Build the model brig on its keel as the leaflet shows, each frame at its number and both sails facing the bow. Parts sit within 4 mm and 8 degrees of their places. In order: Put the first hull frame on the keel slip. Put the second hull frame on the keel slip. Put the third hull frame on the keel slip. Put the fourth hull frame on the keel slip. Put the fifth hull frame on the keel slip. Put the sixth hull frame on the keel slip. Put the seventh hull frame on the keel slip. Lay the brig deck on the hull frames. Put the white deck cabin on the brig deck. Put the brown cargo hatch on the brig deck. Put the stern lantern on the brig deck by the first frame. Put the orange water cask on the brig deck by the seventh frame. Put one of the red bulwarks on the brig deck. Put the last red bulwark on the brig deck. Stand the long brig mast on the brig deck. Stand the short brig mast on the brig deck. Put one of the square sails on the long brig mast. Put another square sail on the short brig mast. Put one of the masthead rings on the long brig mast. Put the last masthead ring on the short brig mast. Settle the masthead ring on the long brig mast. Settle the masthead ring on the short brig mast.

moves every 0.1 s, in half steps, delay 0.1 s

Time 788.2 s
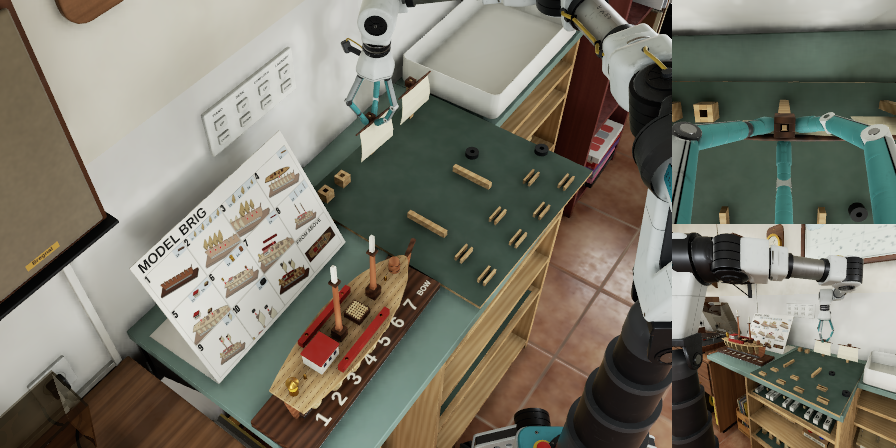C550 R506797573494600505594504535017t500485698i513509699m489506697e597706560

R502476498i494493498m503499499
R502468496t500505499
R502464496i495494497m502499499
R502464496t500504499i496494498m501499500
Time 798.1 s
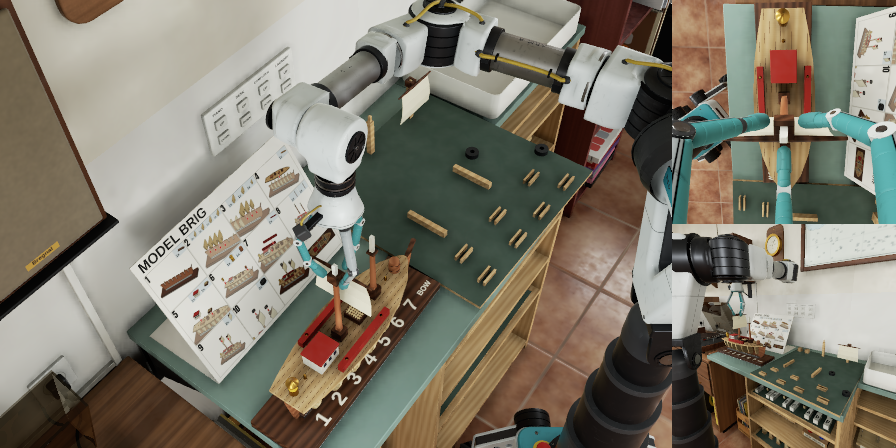C550 R488751431496600494461504592033t500477700i520512699m480511699e533693512

R502434498
R504446502
R505462509500502498500t500499500i501500500m499501500
R511472527500506498500
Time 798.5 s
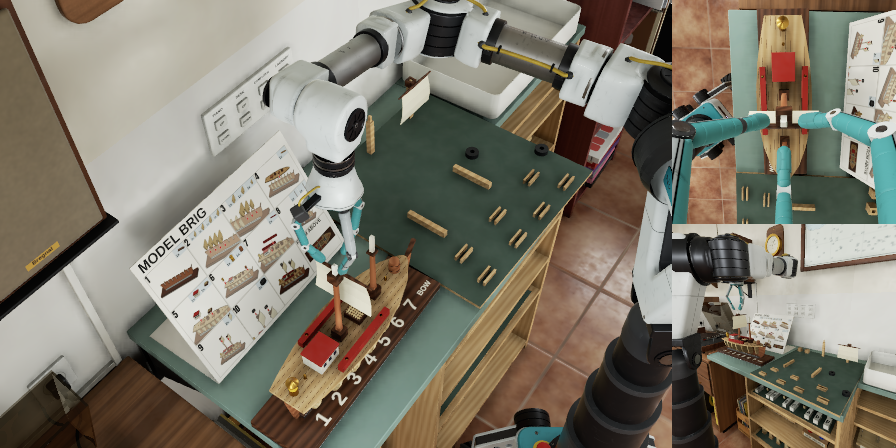C550 R488743432496600494461504592033t500477700i520512699m480511699e533689511

R517478550500510500500
R524486583502516500500
R534494608502520500500
R538506624502526500500
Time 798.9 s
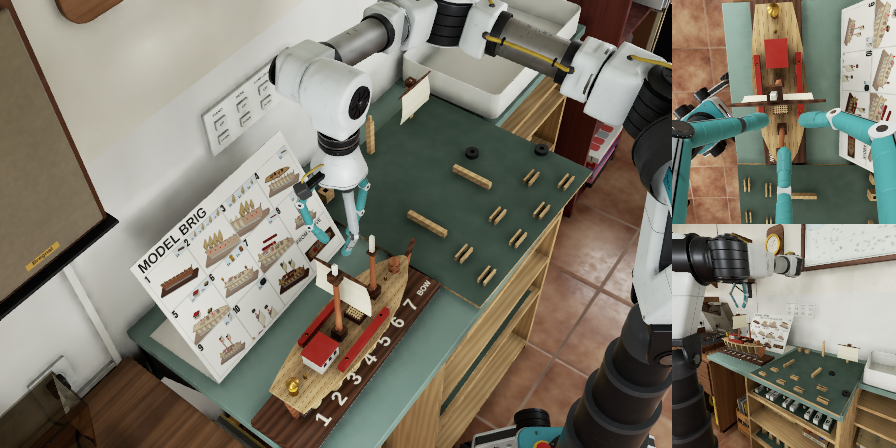C550 R491740443496600495468503595035t500476700i521512699m479512699e539688520

R539516631500528500500
R539524631500532500500
R537530630500534498500
R538534628502536498500
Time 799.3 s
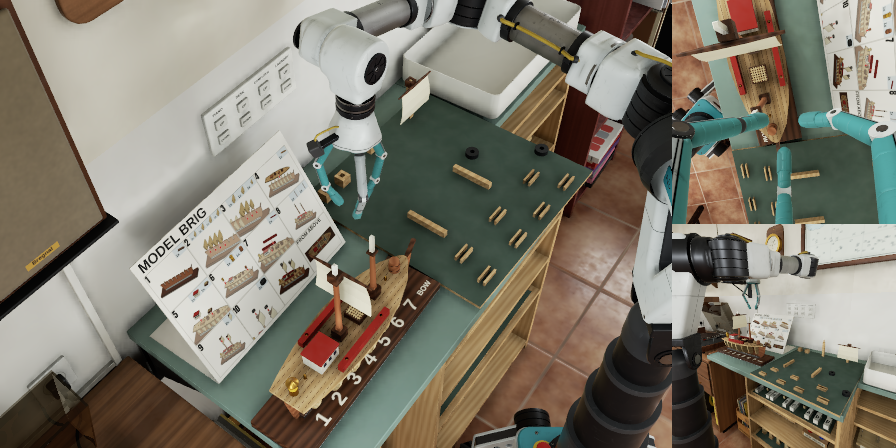C550 R496742462495600495482504598035t500476700i521512699m479512699e549690533

R536536628502536498500e599518578
R538538628502538498500
R538540628500538498500
R538542628500540498500
